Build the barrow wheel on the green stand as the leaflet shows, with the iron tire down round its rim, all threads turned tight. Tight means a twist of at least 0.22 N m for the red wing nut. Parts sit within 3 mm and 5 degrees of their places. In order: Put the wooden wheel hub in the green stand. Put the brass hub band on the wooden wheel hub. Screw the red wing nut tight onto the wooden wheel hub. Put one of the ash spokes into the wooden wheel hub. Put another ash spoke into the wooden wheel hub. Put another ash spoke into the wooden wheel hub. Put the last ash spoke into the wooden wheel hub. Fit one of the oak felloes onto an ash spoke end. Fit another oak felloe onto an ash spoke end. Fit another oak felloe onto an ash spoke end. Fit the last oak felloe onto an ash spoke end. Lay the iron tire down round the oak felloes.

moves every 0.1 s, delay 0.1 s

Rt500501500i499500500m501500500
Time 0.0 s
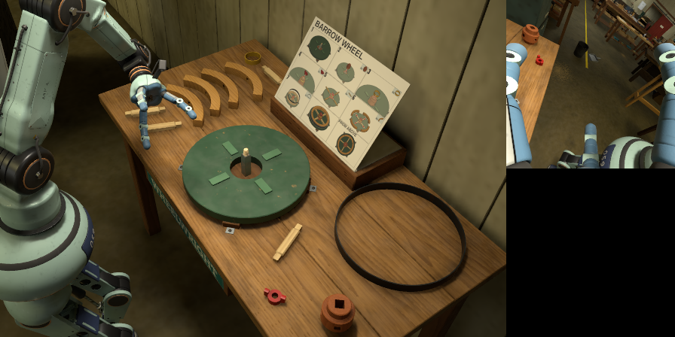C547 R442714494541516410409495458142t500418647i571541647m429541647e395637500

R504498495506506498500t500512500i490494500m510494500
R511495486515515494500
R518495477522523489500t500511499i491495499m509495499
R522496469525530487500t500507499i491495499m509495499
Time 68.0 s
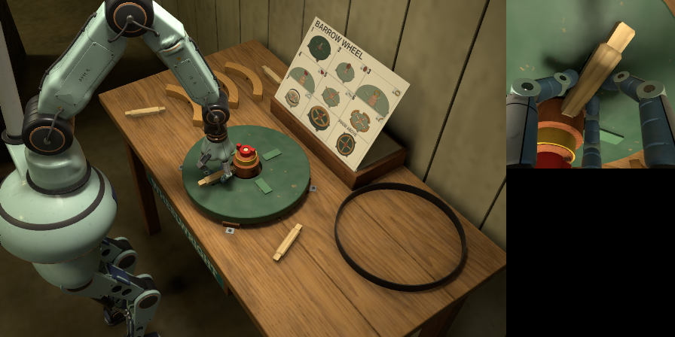C547 R475783514499600500446500584026t500476647i516512645m485512645e432645509

hold
Rt500504498m499498500
Rt500501500i500499500m500499500
Rt500499500i501501500m499501500
Rt500497500i503502500m497502500
Rt500495500i505503500m495503500
Rt500494499i508503501m491503501
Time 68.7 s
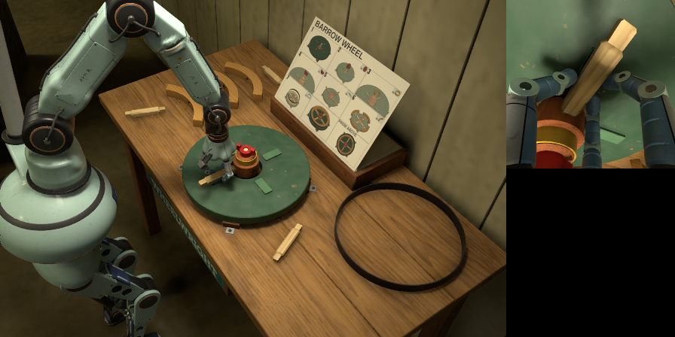C547 R475783514500600500446500584030t500473647i517513645m484513645e432645509

R500500500t500496499i507502501m492502501
Rt500499499i506501501m493501501
Rm496500501
Rt500501500
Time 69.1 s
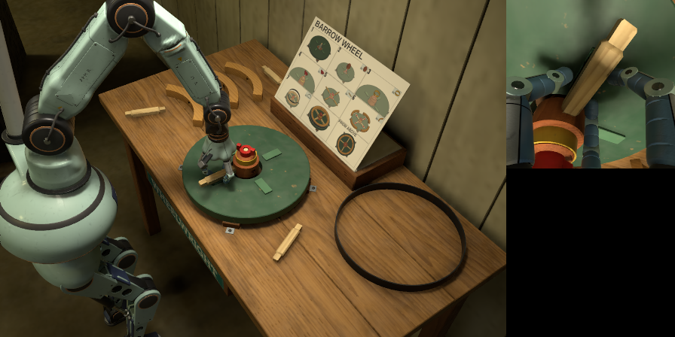C547 R475783514500600500446500584044t500469646i525516646m475515646e432645509

hold
hold
R500489500500500497500t500495500i505502500m496502500
R501478498501502493500
R508473489501505489500
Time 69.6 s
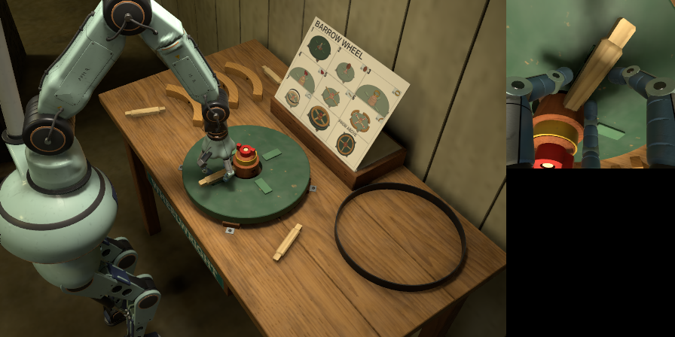C547 R476780514503600500446502584048t500467646i528516646m473516646e430643509

R519473478501508484500m498501500
R529479467501512478500
R536487459501514473500
R539493455501514471500
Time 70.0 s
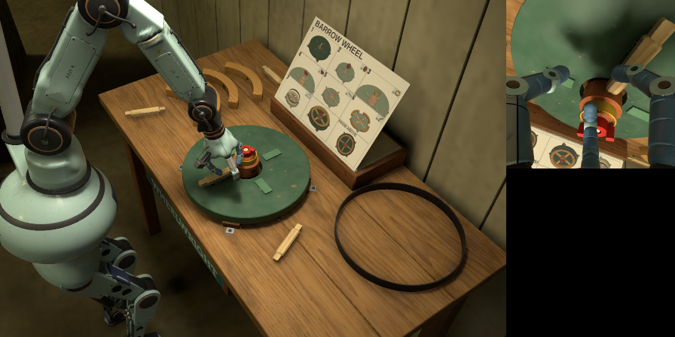C547 R486769503531595499461513591054t500465646i531518646m470517646e421636504

R540497453501513474500
R542501452501514486500
R544503454501514500500
R545507454502514511500
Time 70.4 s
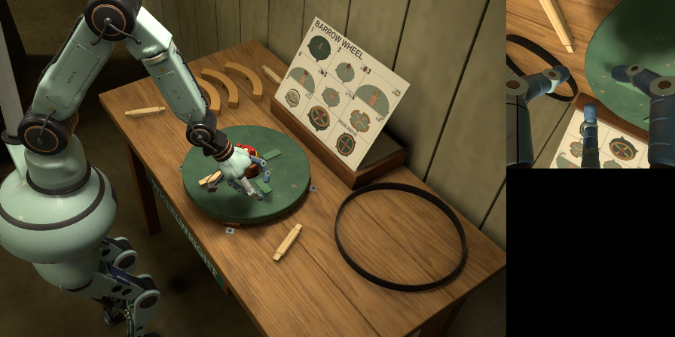C547 R504768483554584491485520597054t500465646i531518646m470517646e427639497

R544510456505513520500
R539514460508512525500
R531516467509510526500
R521518479508507524500
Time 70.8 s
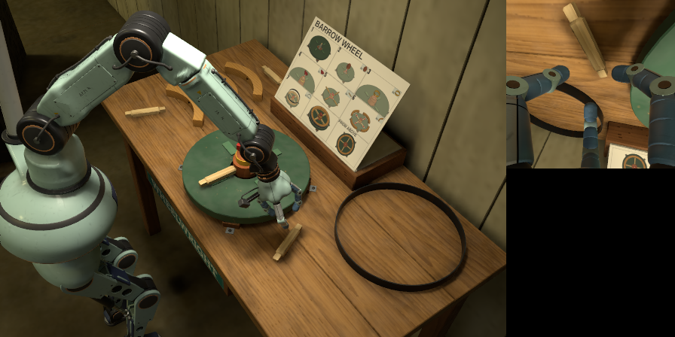C547 R521774464524597492499508600054t500465646i531518646m470517646e441652487

R512517489507504520500
R505510496504502511500
R501503499
hold
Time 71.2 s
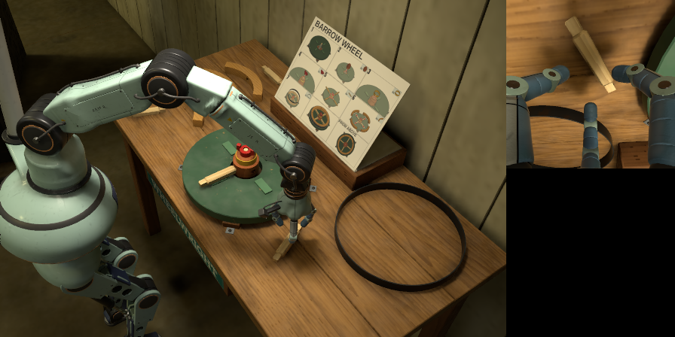C547 R525779460500600500504500600054t500465646i531518646m470517646e454670480

hold
R500514500500500500500
R499527500
R500529500
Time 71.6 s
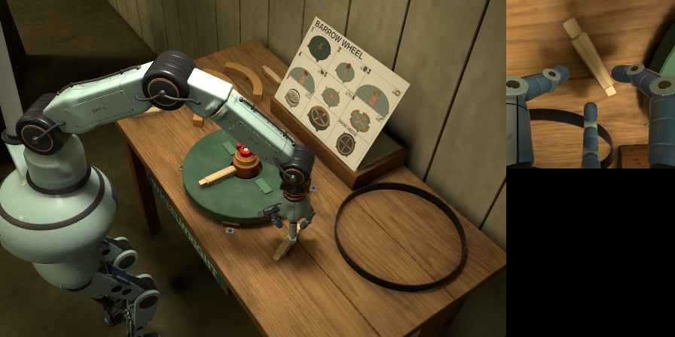C547 R525784460500600500504500600054t500465646i531518646m470517646e454672480

R500524500
R499522500
R499520500
R500512500
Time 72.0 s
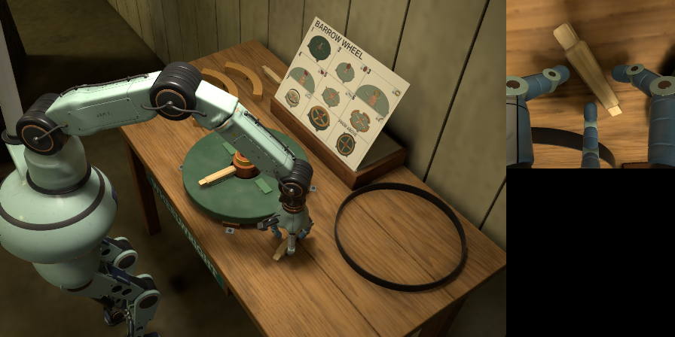C547 R525794460500600500504500600054t500465646i531518646m470517646e458678479

hold
hold
hold
R501500500t500504500i496498500m504498500
R501501500
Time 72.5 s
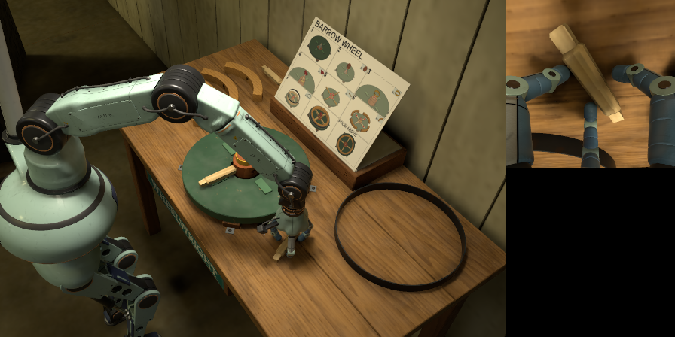C547 R525796460500600500504500600054t500465646i531518646m470517646e458680479

Rt500504500
Rt500504500i497498500m504498500
Rt500504500i497498500m504498500
Rt500504500i497498500m504498500
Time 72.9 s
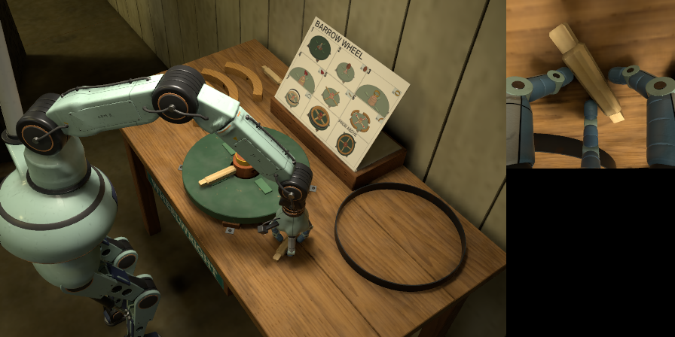C547 R525796460500600500504500600044t500470646i526515646m474515646e458680479

Rt500504500i497498500m504498500
Rt500504500i497498500m504498500
Rt500504500i497498500m504498500
Rt500504500i497498500m504498500
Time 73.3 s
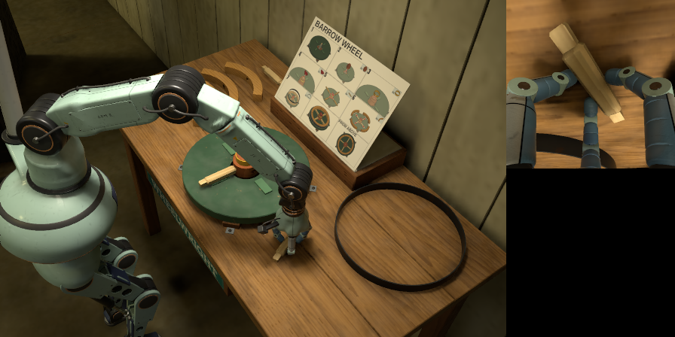C547 R525796460500600500504500600034t500475646i523513646m479512646e458680479

Rt500504500i501501500m499500500
Rt500504500m499500500
R500498500t500504500
R500490500500498500500t500501500i497498499m503498499
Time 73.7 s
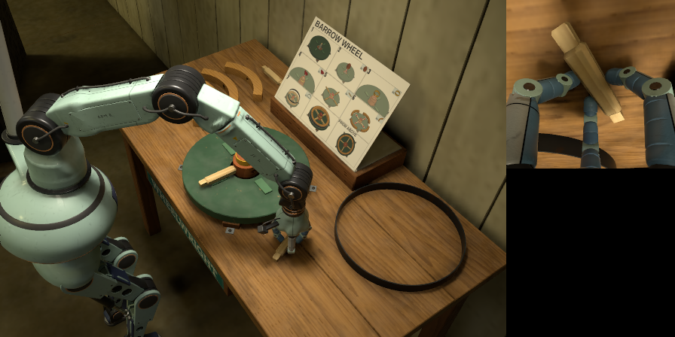C547 R525796460500600500504500600033t500479646i524514647m479512647e458680479

R500480502500494500500t500503498i492495497m508496497
R497472508500486500500t500504498i490494497m510495497
R494468517500478500500i493496498m507496498
R491471526500474500500m503498499
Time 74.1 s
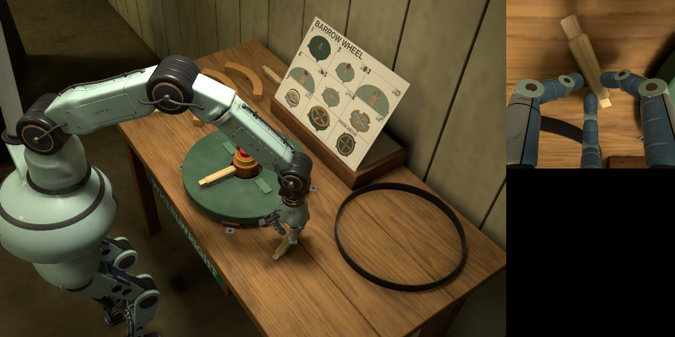C547 R524787462501600500489500599019t500483645i517510644m486508644e456675480

R490477533500473500500t500501502i501500503m500500503
R489483537500474501500i501500503
R488487538500474501500t500501501i500500502m500500502
R487491539500474500500t500504500i497498500m504498500
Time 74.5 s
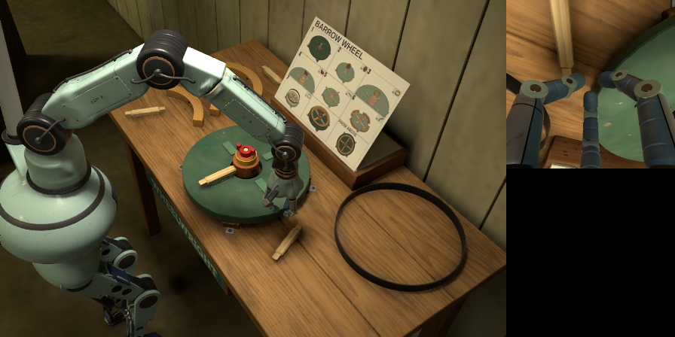C547 R519777479500600500446500584017t500484646i517509647m487507647e450662490

R487494540500474500500t500505500i496498500
R487499539500474501500i496498500m504498500
R488504534501476501500t500504500i496498500m504498500
R492509523501480500500t500504500i496498500m504498500
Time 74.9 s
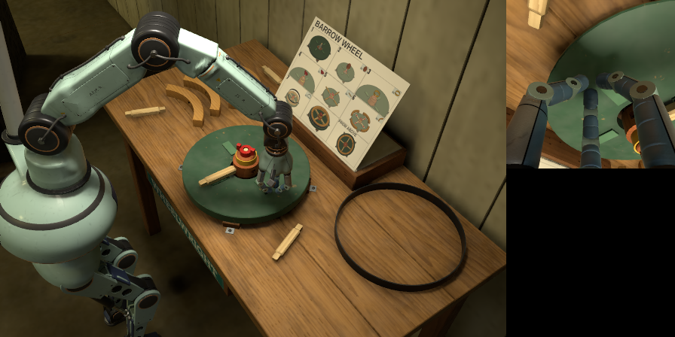C547 R514776495500600500420500561008t500489646i513507647m491505646e447658497

R497513511501486500500t500504500i496498500m504497500
R499510504500493500500t500504500i496498500m504497500
R500503501500498500500t500504500i496497500
Ri496497500
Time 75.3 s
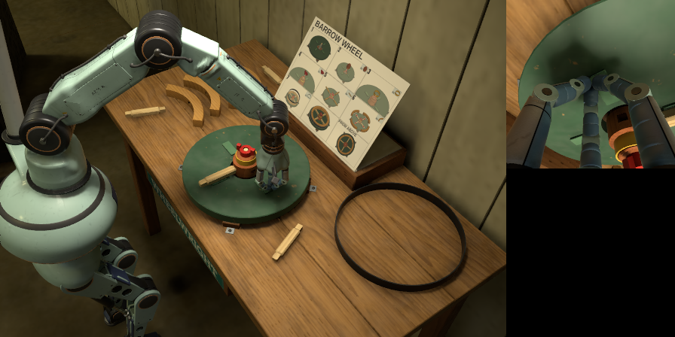C547 R513780499500600500411500545001t500492647i509505647m494504648e447659500

Ri495497500
R500498499t500502499i498499499m503498498
R500489499500502497500t500495499i504503499m497501499
R500480498500504493500t500484500i515509499m485508499
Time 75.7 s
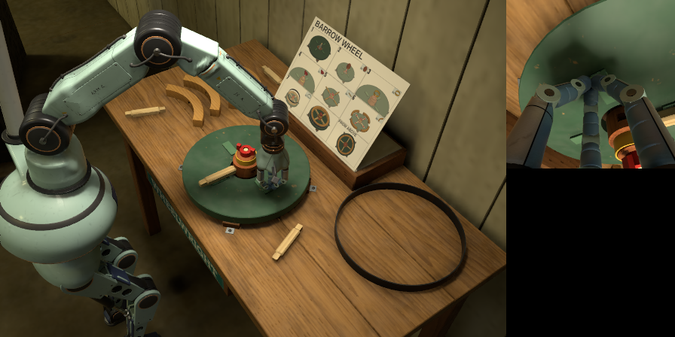C547 R513779499500600500411500546000t500492648i508504648m494504648e447659500

R502479488500511487500t500476499i520511499m481510498
R505483477500518481500t500482499i519511499m479512499
R507490470501523477500t500486499i512507500
R509496466502526474500
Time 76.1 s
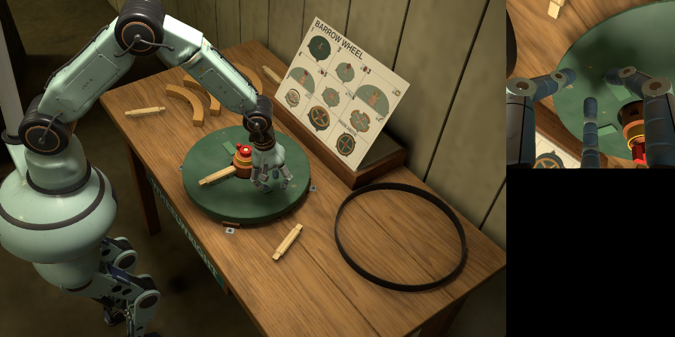C547 R515770492523597498425520563043t500471647i526515646m475514646e439650499

R510501466504526475500
R510503466507525480500
R511505465509526497500
R513507464512527515500
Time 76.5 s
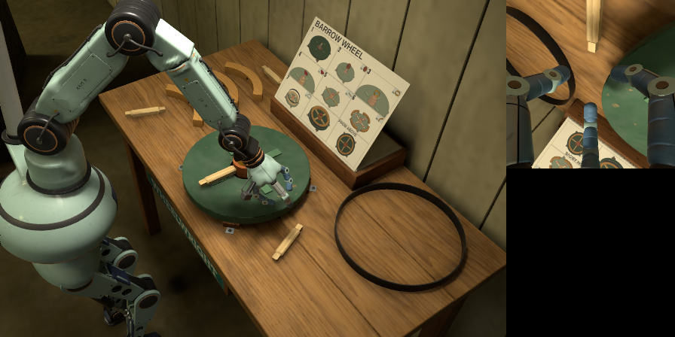C547 R520770477549586490463531588053t500465647i530517647m470517646e436647494

R514510464513528524500
R513513467513527526500
R511516476511522524500
R507516486508516519500
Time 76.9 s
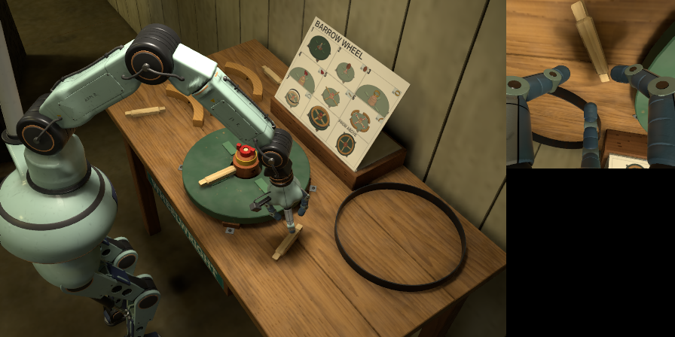C547 R524776462514599495497506600053t500465647i530517647m470517646e447658485

R503510494504509510500
R500503498502503503500
hold
hold
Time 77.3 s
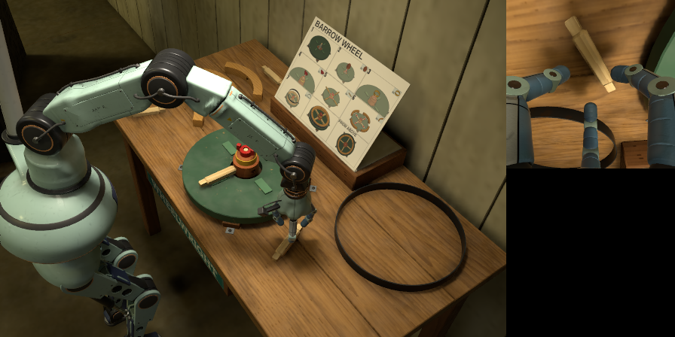C547 R525779460500600500508500600053t500465647i530517647m470517646e454670480

R500514500
R499527500
R499529499
R500525499
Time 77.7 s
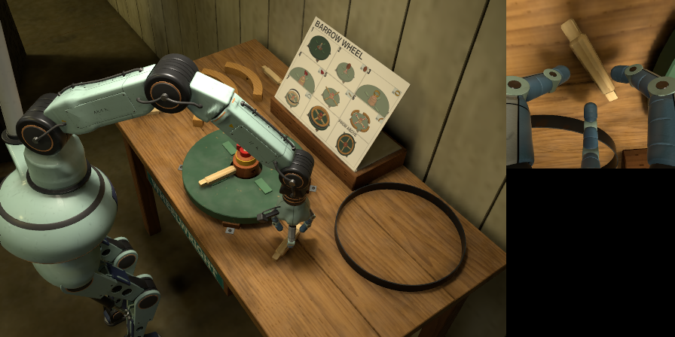C547 R525787460500600500508500600053t500465647i530517647m470517646e455673480

R500522500
R500520501
R500512500
hold
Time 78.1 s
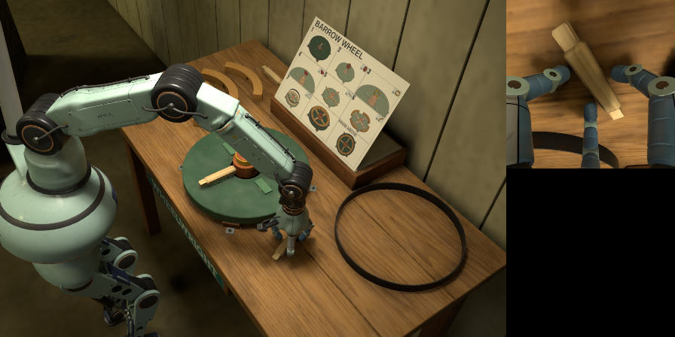C547 R525796460500600500507500600053t500465647i530517647m470517646e458680479

hold
hold
Rt500505500i495497500m504498500
R501501501
Rt500505500
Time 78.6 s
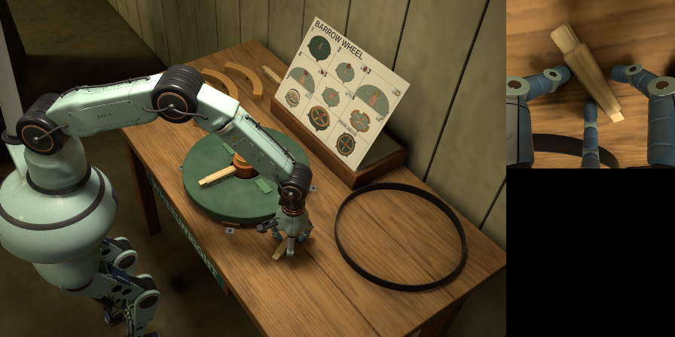C547 R525796460500600500507500600052t500466647i529517647m470517646e458680479

Rt500505500i495497500m504498500
Rt500505500i495497500
Rt500505500i495497500m503498500
Rt500505500i495497500m503498501
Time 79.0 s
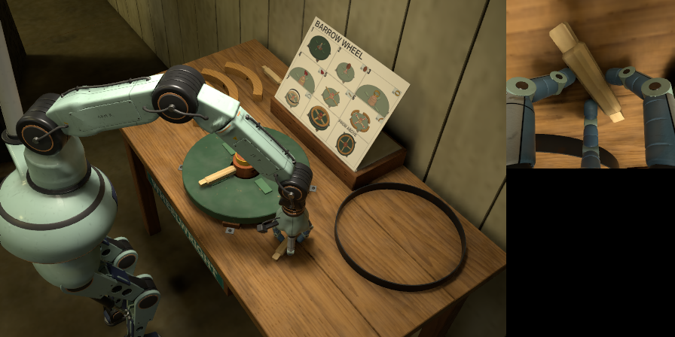C547 R525796460500600500507500600038t500474647i522513647m475514646e458680479

Rt500499500i499500500m503498501
Rt500499500m504498500
Ri500500499m505497500
Rm506497499
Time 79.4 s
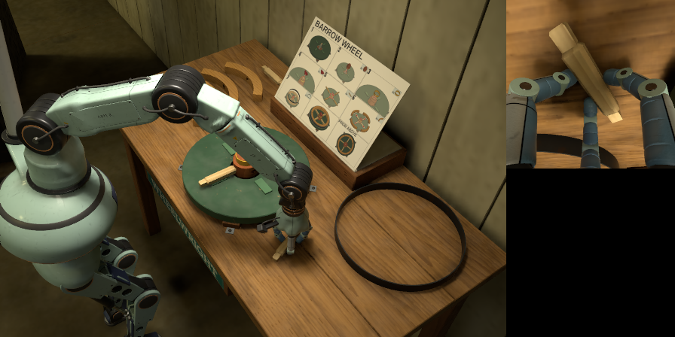C547 R525796460500600500507500600035t500474647i522513647m477513647e458680479

hold
Ri498499499m502500499
Rt500504499i494497498m505498498
Rt500508497i489494496m509496496
